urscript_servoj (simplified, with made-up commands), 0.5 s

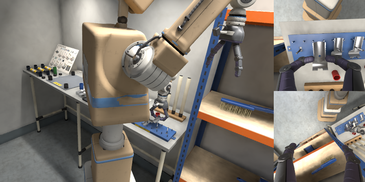R joints 149 12 -120 86 -85 57 60, 364 -190 532, 0 0 -100, 0 100 0, 126, tips 0 -74 146, 0 74 147. L joints 75 15 -108 90 -69 -15 108, 340 153 84, -1 1 -100, -55 83 1, 27, tips 0 23 130, 0 -21 131. Torso joints 688. Base. Camera -172 -676 670, 35 85 -39, 94 -34 10
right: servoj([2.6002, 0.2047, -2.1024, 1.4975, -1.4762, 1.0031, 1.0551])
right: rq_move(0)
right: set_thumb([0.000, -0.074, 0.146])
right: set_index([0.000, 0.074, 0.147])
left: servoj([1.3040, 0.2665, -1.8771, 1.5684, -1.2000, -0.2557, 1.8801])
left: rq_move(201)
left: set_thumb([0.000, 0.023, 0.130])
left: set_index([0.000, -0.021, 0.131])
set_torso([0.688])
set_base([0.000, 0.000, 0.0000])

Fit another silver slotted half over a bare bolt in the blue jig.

left: servoj([1.2840, 0.2549, -1.8845, 1.5341, -1.1775, -0.2670, 1.8566])
left: rq_move(231)
left: set_thumb([0.000, 0.017, 0.128])
left: set_index([0.000, -0.012, 0.127])
set_base([0.000, 0.000, -0.0001])
